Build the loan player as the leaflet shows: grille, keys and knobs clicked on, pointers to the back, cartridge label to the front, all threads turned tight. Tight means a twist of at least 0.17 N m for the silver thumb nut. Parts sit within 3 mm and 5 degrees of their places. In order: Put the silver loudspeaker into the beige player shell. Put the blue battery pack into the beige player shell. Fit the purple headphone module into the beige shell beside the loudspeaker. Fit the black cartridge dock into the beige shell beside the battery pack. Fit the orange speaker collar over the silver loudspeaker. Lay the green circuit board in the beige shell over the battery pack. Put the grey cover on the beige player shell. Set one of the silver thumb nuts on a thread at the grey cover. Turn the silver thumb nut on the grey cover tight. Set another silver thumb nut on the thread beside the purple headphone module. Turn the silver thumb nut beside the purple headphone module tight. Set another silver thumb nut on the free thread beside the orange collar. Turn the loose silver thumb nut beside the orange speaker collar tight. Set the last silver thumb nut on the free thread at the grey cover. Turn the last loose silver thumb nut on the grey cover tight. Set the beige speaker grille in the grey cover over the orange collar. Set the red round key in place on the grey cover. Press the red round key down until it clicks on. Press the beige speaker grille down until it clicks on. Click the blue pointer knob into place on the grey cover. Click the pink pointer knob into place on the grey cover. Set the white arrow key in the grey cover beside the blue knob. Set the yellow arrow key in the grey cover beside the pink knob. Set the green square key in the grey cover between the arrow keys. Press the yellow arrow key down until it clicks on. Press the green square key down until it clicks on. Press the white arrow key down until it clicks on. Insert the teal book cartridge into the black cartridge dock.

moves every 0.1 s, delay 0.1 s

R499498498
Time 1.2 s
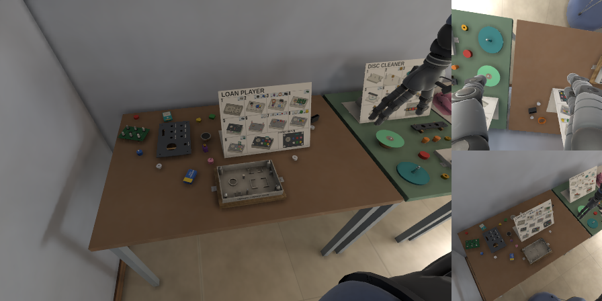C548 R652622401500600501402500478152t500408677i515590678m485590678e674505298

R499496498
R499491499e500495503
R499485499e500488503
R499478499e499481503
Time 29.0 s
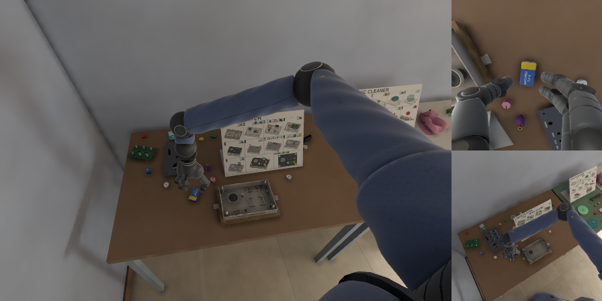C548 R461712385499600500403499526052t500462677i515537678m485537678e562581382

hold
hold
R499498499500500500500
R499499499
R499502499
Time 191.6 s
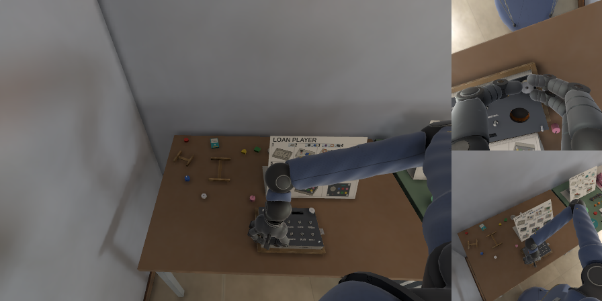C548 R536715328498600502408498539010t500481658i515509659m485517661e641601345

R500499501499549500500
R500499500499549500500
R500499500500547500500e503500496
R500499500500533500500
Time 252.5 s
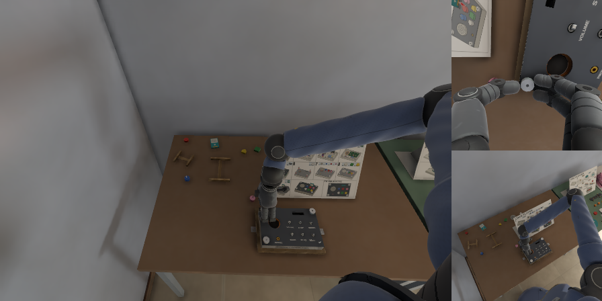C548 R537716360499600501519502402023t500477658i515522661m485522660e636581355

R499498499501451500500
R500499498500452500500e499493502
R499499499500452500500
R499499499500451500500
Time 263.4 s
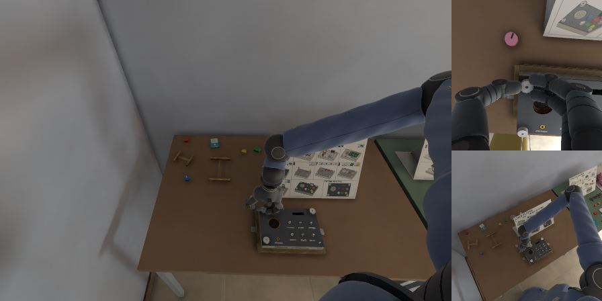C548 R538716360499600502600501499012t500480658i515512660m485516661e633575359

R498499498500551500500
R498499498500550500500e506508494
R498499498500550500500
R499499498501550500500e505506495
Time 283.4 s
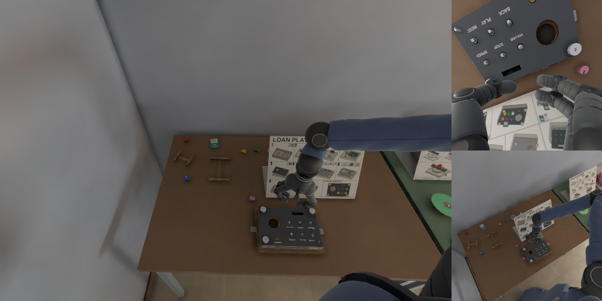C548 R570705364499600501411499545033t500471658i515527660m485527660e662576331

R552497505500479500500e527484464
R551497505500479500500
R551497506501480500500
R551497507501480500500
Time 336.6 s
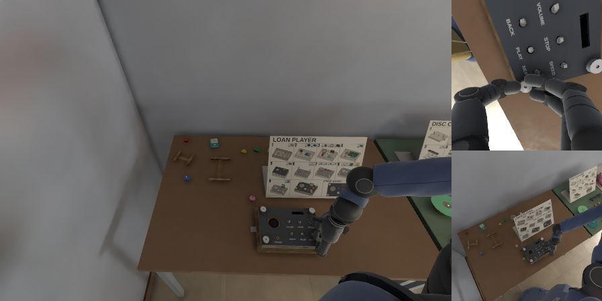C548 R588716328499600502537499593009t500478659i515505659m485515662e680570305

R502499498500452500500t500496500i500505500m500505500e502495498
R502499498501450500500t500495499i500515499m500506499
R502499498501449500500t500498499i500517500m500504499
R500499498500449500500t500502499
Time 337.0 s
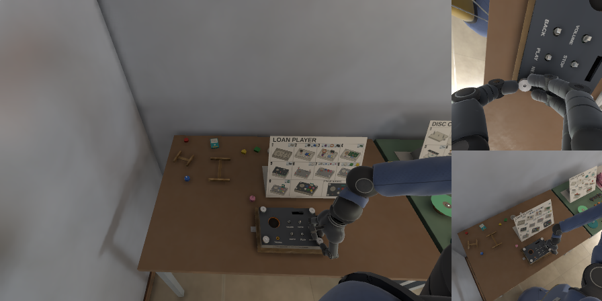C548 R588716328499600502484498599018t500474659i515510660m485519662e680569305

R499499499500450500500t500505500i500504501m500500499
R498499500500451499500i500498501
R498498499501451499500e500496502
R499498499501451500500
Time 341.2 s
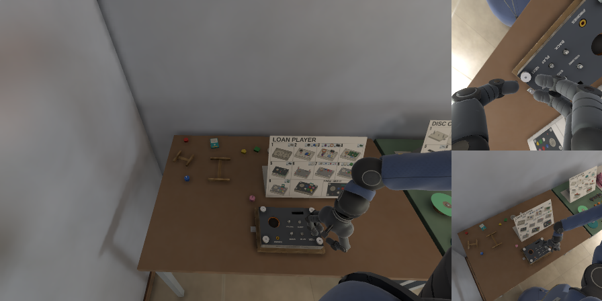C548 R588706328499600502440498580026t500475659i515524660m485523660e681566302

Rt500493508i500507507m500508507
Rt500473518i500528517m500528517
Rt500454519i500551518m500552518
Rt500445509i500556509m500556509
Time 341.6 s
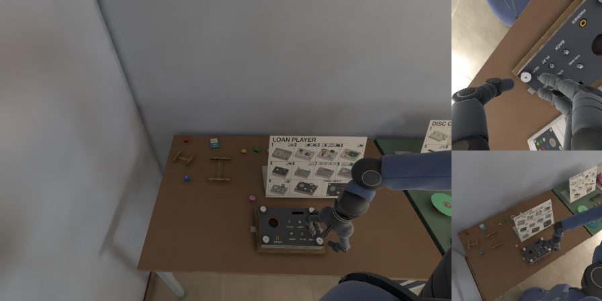C548 R588706328499600502440498580061t500458673i515541674m485541674e681566302

Rt500461501
Rt500478497i500518498m500518498
Ri500506499m500506499
hold
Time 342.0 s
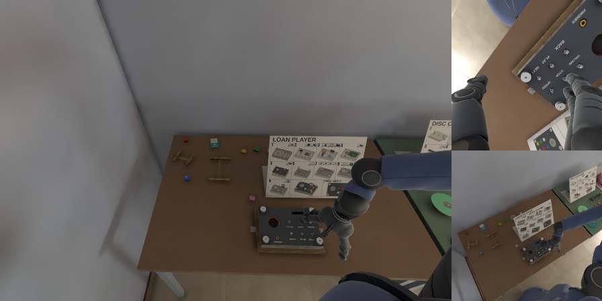C548 R588706328499600502440498580152t500408677i515590678m485590678e681566302

Rt500504500i500496500m500496500
R495498503t500512500i500488500m500488500
R490497508t500511500m500489500
R483496516t500510499i500490499m500490499
R476495524t500507499i500490499m500490499
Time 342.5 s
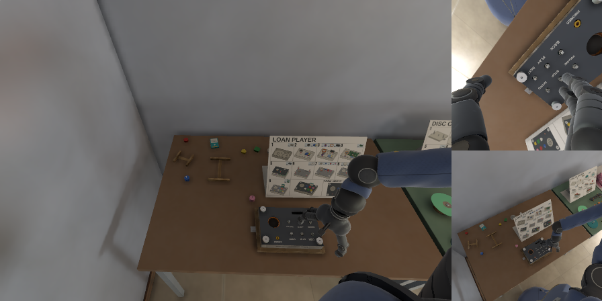C548 R586705331499600502440498580137t500419677i515579679m485579679e680567304

R467494533t500506500i500489500m500489500e475506542
R463495539t500506500i500489500m500488500e469504549
R461495542500500499500t500507500i500488500m500488500e466506549
R461496542t500507500i500489500m500488500e467507544
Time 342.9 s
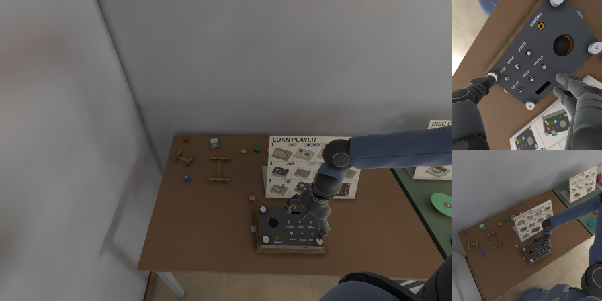C548 R573704345499600502440498580115t500428677i515566678m485565678e670569321

R461498541t500508500i500488500m500488500e466507541
R462499542t500508500i500488500m500488500e464505539
R463500543t500509500i500489500m500490500
R464501544500500500500t500509500i500495500m500495500
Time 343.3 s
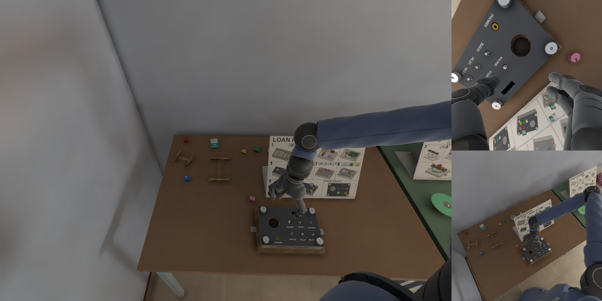C548 R557704363500600502440499580091t500438677i515551678m485550678e655572340

R464502544t500510500i500496500m500497500
R465502544t500509500m500498500e464505529
R467504545t500499500e463503528
R468504546t500505499i500493499m500493499e462504526
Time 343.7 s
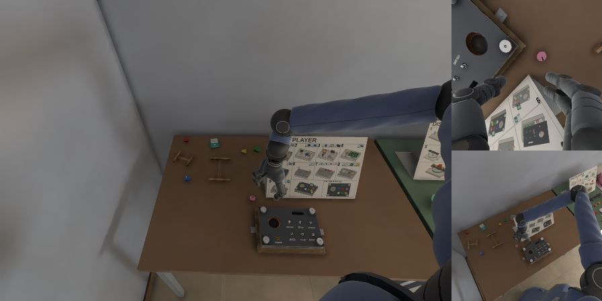C548 R542705382500600501440499580075t500449677i515546678m485546678e640574354

R471504548t500503500i500499500m500499500e464504523
R474505549t500505500i500501500m500501500
R480506552t500503500
R487507553
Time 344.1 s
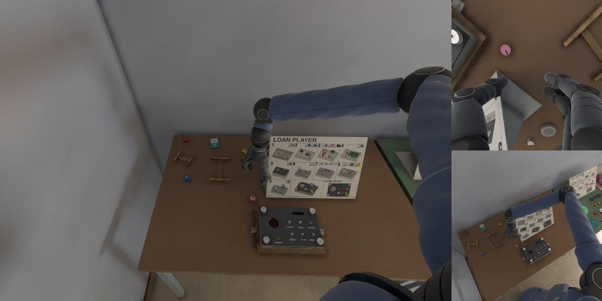C548 R530708403500600500440500580070t500452677i515544678m485545678e624576364

R499506554t500501500e475504512
R509505553e481500509
R521503551
R530503546
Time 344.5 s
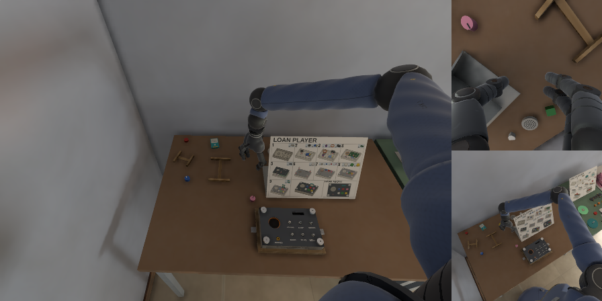C548 R531712426500600500440500580070t500453677i515545678m485545678e613577370

R538503541
R542502537e500500500
R544501534e500499500
R543500532e500501499
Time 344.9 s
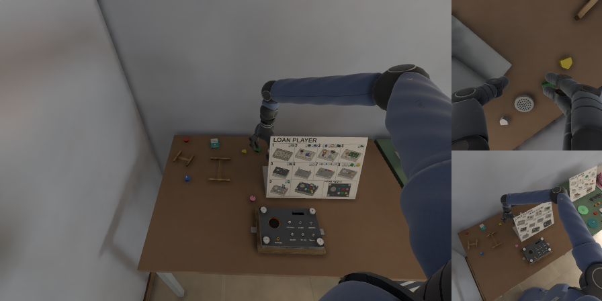C548 R545714442500600500440500580070t500453677i515545678m485545678e612577370

R538500524e499503500
R530499518
R520498511
R512499506
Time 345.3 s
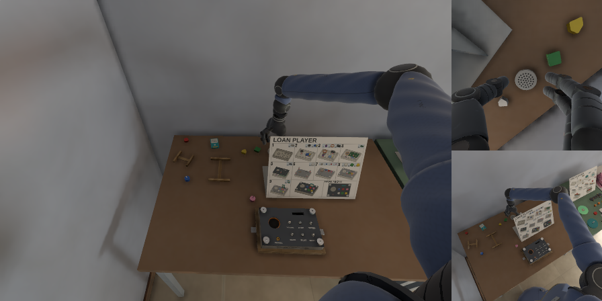C548 R561714453500600500440500580070t500453677i515545678m485545678e612577370

R505499502
hold
hold
hold
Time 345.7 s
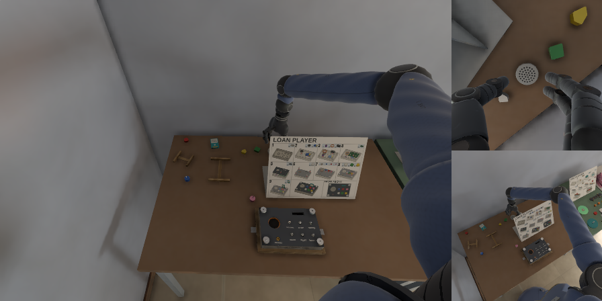C548 R564715455500600501440500580070t500453677i515545678m485545678e613577370

hold
R499501498
R499505498
R498507498
R498507499
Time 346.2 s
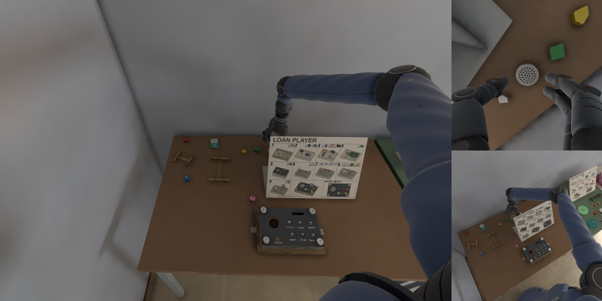C548 R564715455500600501440500580070t500453677i515545678m485545678e612578370

R499510499
R500514499
R500514498
R499510498
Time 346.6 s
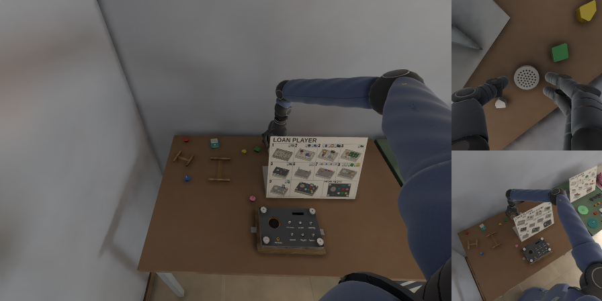C548 R564720455500600501440500580070t500453677i515545678m485545678e610581370

R499506499501500500500
R499504499
R499502498
hold
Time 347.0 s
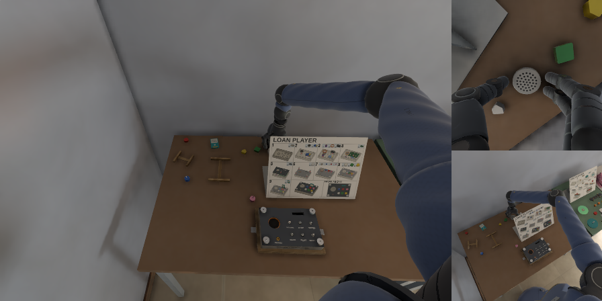C548 R564725455500600501440499580070t500453677i515545678m485545678e609584370

hold
hold
R500499499
R500500499
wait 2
Rt500508500i500492500m500492500
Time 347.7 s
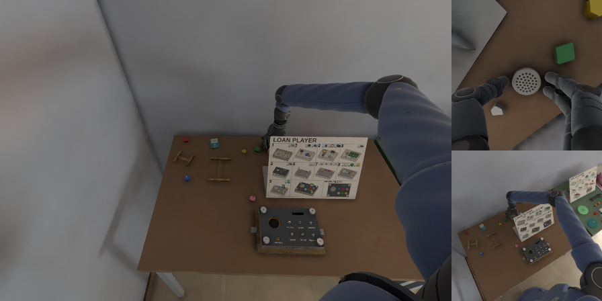C548 R564726456500600501440499580069t500453677i515545678m485545678e609584370

Rt500512500i500488500m500488500
Rt500512500i500488500m500488500
Rt500512500i500488500m500488500
Rt500503499i500498500m500498500
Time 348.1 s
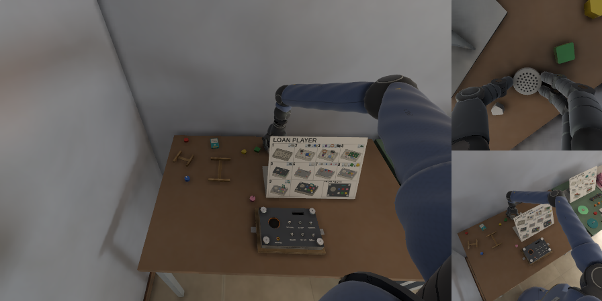C548 R564726456500600501440499580050t500463677i515535678m485535678e609584370

Rt500507498i500496499m500497499
Rt500510497i500494498m500495498
hold
R499498498t500511498i500492499m500493499
R499496498
R499493498
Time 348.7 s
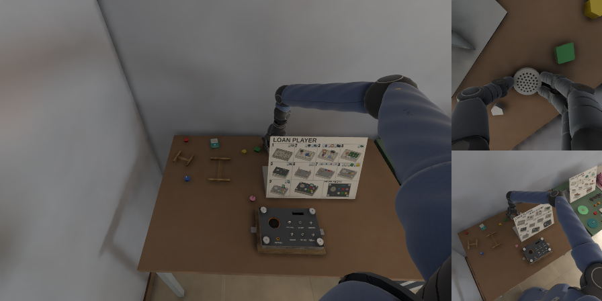C548 R564726455500600501440499580048t500464676i515535678m485534678e609584370

R499491498
R499488499e497494502
R499484499
R499485499
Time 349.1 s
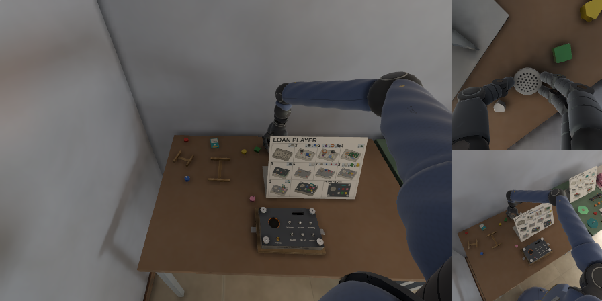C548 R564722455500600501440499580047t500464677i515535678m485534678e610582370

R499491498
R500497499
hold
hold
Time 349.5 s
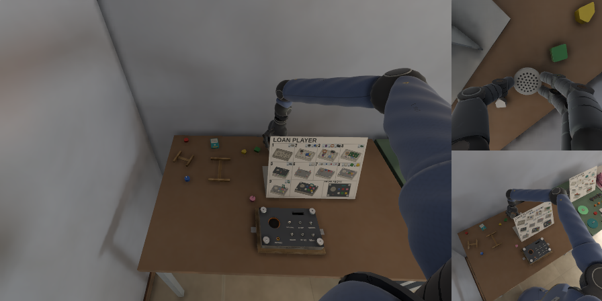C548 R564720455500600501440499580047t500464677i515535678m485534678e611580370

R495497496
R490497493
R482496488
R474495482
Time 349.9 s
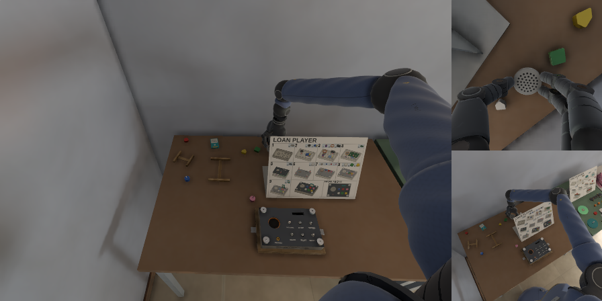C548 R561719454500600501440499580047t500464677i515535678m485534678e611580370

R467493476
R463491471e497499502
R461490469e495498503
R463489467e497497502
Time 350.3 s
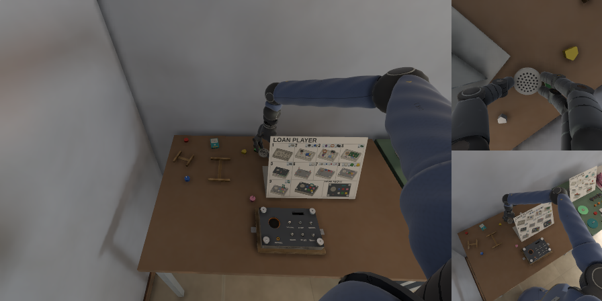C548 R549717445500600502440499580047t500464677i515535678m485534678e612579370

R466487464499500500500e500499500
R469486462e500501500
R473485459e504499498
R478485457e507497497
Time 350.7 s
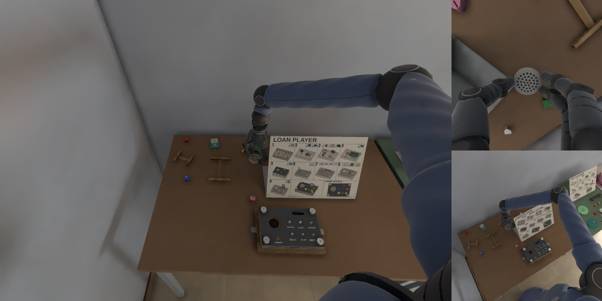C548 R533711429500600502440499580047t500465677i515535678m485534678e613577370

R483485455e511498495
R488484453e513497494
R494485452e517496492
R499485452e519495491
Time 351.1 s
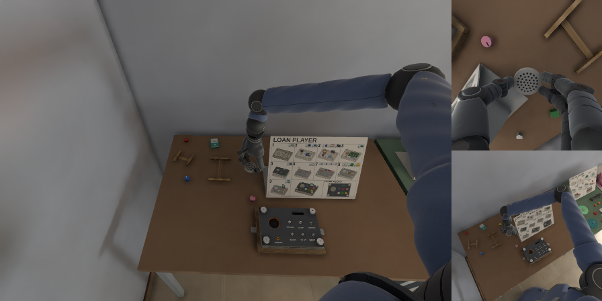C548 R527705410500600502440498580047t500465677i515535678m485534678e618575368

R504487451499500501500e522498488
R508489451e524499486
R512491451e524500485
R514493452e525500484
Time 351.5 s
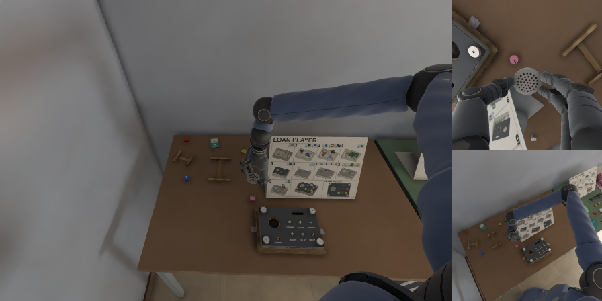C548 R530700390499600503440497580047t500465677i515535678m485534678e627573363

R516496453e525501483
R519499453e526503481
R520503453e527503480
R520506454e525504480
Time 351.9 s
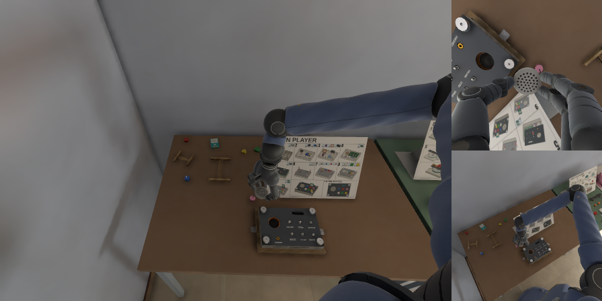C548 R536699373498600502440497580047t500465677i515535678m485534678e637574356

R519510457e524506480
R518513459500500500500e523509479
R515514466e519510481
R511513473e516508485
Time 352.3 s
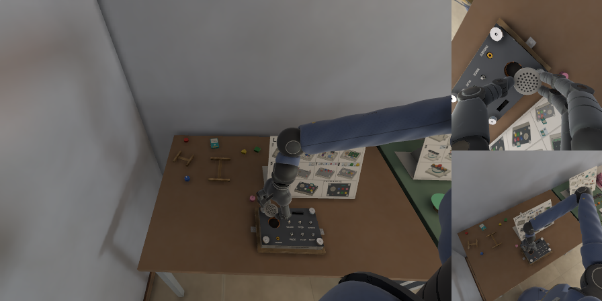C548 R545704353498600503440497580047t500465677i515535678m485534678e646576348

R506510482e511505490
R503506489499500500500e507503493
R501502495e506501495
Re505499496
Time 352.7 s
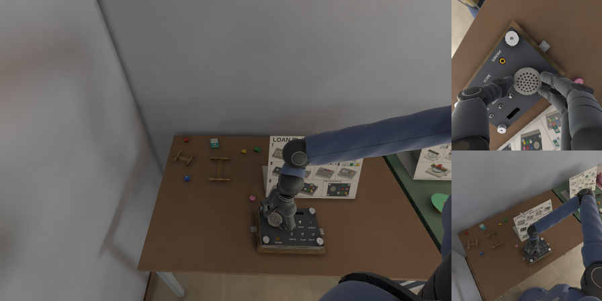C548 R548708347498600502440497580047t500465677i515535678m485534678e649579345

hold
hold
R499502498501500500500
R499505498
R499506499
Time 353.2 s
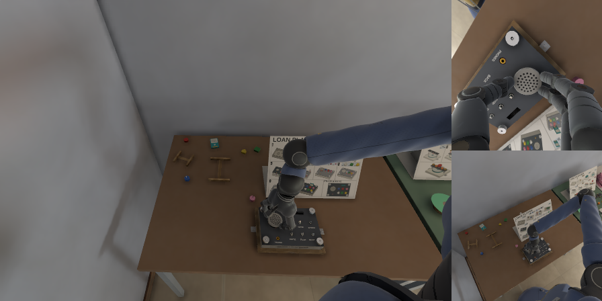C548 R548709347498600502440497580047t500465677i515535678m485534678e650580344

R499505500
R499505499
R500504498
hold
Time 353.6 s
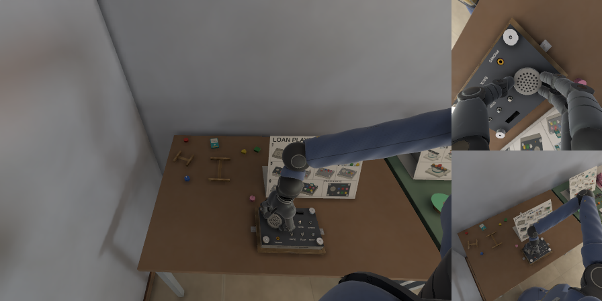C548 R548712347498600502440497580047t500465677i515535678m485534678e649581344

hold
Rt500507498i500493498m500494498
Rt500502500i500498500m500498500
Rt500499500i500501500m500501500
Rt500498500i500502500m500502500
Rt500496500i500503500m500503500
Rt500495500i500504500m500504500
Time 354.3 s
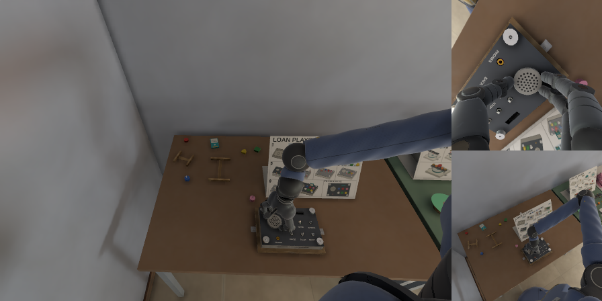C548 R548712347498600502440497580050t500464676i515536679m485536678e649581344

Rt500493500i500506500m500506500
Rt500493501m500506500
R499500499t500494501i500504500m500505500
hold
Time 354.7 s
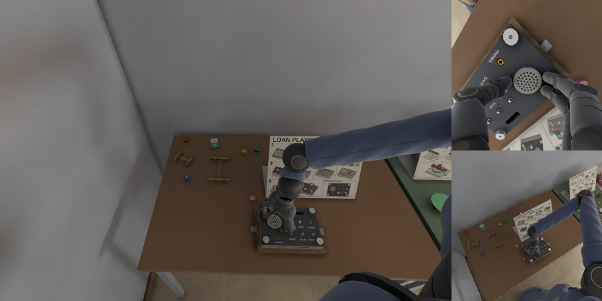C548 R548713347498600502440497580061t500458676i515541678m485541678e649581344

Rt500496500i500500499m500499500
Ri500499500
R500499498
R500497498t500502500i500498500m500498500
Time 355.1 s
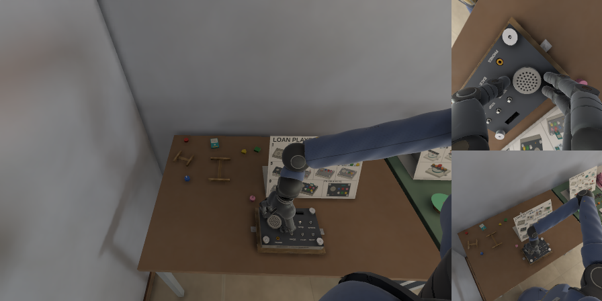C548 R548713347498600502440497580065t500455676i515543678m485543678e649582344

R499496498t500508499i500495499m500496499
R499494498t500512499i500493499m500493499
R499492499t500499500i500501500m500501500
R499489499t500495501m500502501
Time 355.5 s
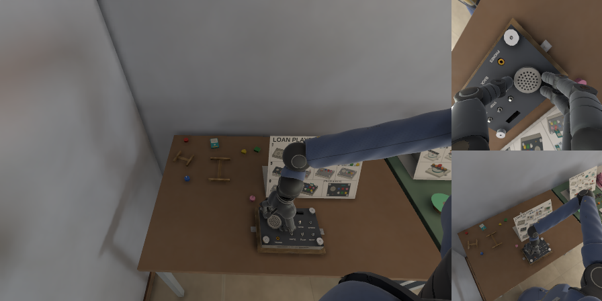C548 R548711347498600502440497580055t500462676i515538677m485539677e649581344

R499487499t500494501
R499482499e505490498
R499478499m500501500e507487498
R499484499500500500500e505490498
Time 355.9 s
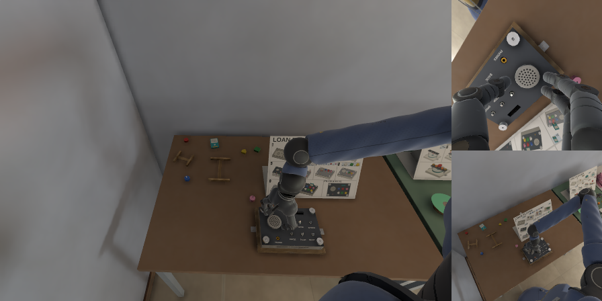C548 R548705347497600503440496580061t500457677i515541678m485541678e650578344

hold
hold
R499499499
B501500501
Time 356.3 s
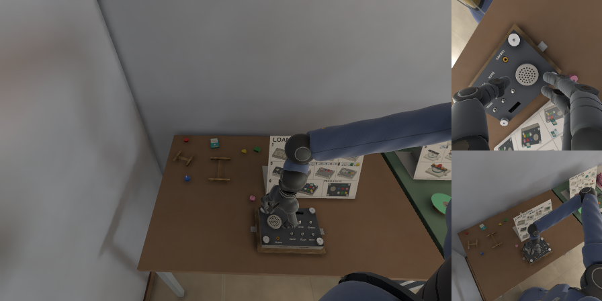C548 R548703347497600502440496580062t500457677i515541678m485542678e651576344

B505498511
B513494527
B521491543
B527490555
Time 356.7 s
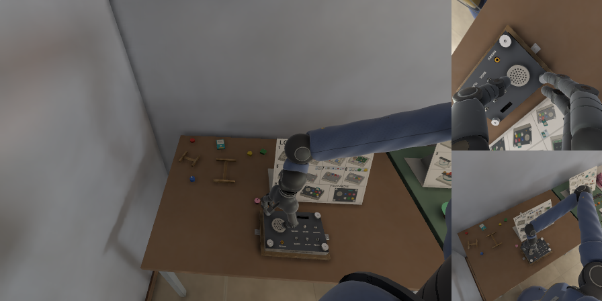C547 R548702348497600503440496580062t500457677i515541678m485542678e652576343

B529489560
B528489557
B523491547
B514494530
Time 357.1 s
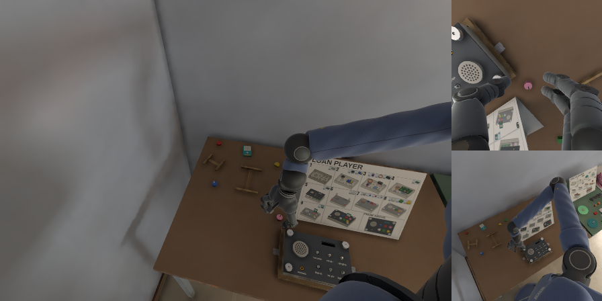C548 R548703346497600502440497580062t500457677i515541678m485542678e652576339

hold
hold
hold
hold
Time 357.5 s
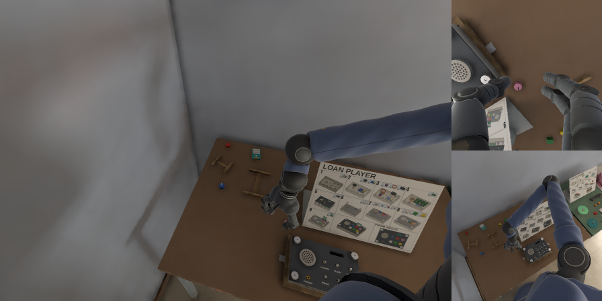C548 R548702346498600503440497580062t500457677i515541678m485542678e651576343

hold
hold
hold
hold
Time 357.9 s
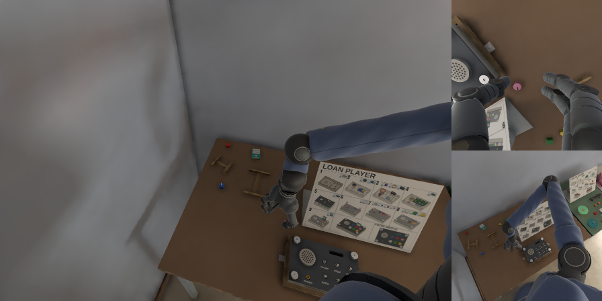C548 R548703347498600502440497580062t500457677i515541678m485542678e651576344

R498494502t500503500i500498500m500497500
R495490509500499500500t500511500i500489500m500489500
R490489522t500512500i500488500m500488500
R484490535500498500500t500501500i500499500m500499500
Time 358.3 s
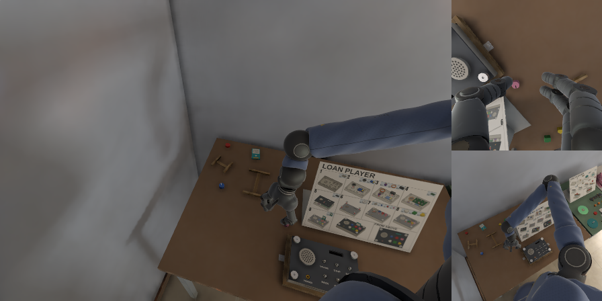C548 R547701349497600503440496580055t500461677i515539678m485539678e650575345

R479491549500497499500t500505499i500497500m500496499e478493521
R477492557500496499500t500503500i500497500m500496500e474491524
R475494561500496500500t500504499i500497499m500497499e472494523
R475495561501497500500t500506498i500495499m500495499e471497522
